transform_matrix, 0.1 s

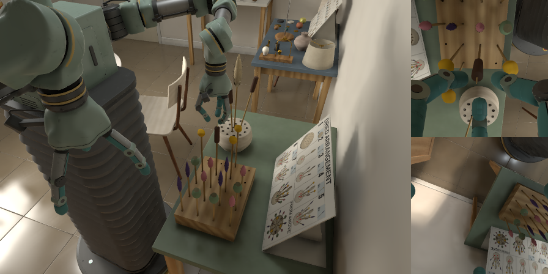R 431 -282 498, 0 0 -100, 0 100 0, 142, tips 0 -82 147, 71 41 147, -71 41 147. L 458 143 331, 2 -8 -100, -79 -61 3, 29, tips 0 23 146, 20 -11 147, -19 -11 146. Base. Camera 761 -485 862, -36 66 -66, 89 45 -4
right matrix: -1.000 0.002 -0.003 0.431 0.002 1.000 0.001 -0.282 0.003 0.001 -1.000 0.498; gripper: 0.142; thumb: 0.000 -0.082 0.147; index: 0.071 0.041 0.147; middle: -0.071 0.041 0.147
left matrix: 0.606 -0.795 0.019 0.458 -0.792 -0.606 -0.078 0.143 0.074 0.033 -0.997 0.331; gripper: 0.029; thumb: 0.000 0.023 0.146; index: 0.020 -0.011 0.147; middle: -0.019 -0.011 0.146
base: 0.000 0.000 0.000

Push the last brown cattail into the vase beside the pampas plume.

right matrix: -1.000 0.002 -0.004 0.431 0.002 1.000 0.001 -0.282 0.004 0.001 -1.000 0.498
left matrix: 0.599 -0.800 0.023 0.460 -0.798 -0.599 -0.071 0.147 0.071 0.025 -0.997 0.310; gripper: 0.030; index: 0.020 -0.011 0.146; middle: -0.020 -0.011 0.146
